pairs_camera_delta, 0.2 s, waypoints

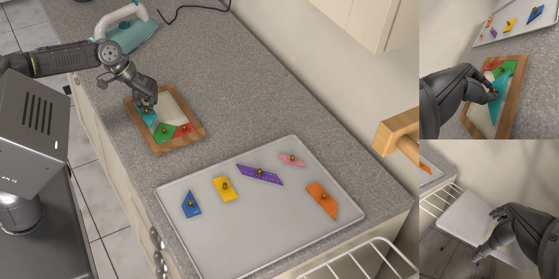R 219 319 730, 0 68 73, 93 -27 25, 81, tips 13 -10 103, 18 89 104, 3 90 105, -11 90 102, -24 88 86. L -177 -87 1387, 0 68 73, -98 -14 13, 3, tips 14 -27 105, 14 -48 107, 6 -37 56, -9 -35 49, -18 -34 45. Base. Camera 1937, 0 -68 -73

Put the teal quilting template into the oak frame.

R: position x=+0 y=+0 z=+0 | L: position x=+1 y=+1 z=-1 grip=-2 thumb thumb_x=+1 thumb_y=-9 thumb_z=-2 index index_x=+0 index_y=+10 index_z=-3 middle middle_x=+0 middle_y=+0 middle_z=+0 ring ring_x=+0 ring_y=+1 ring_z=+1 little little_x=+0 little_y=+0 little_z=+0 | base forward=+0 left=+0 turn_left=+0.0
